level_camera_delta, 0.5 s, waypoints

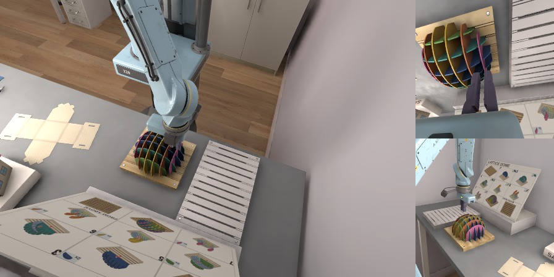R -32 541 338, 0 100 -1, 94 -1 -33, 8. Camera 1447, 9 82 56, 99 -11 0

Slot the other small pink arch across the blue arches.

R491404530469500491522
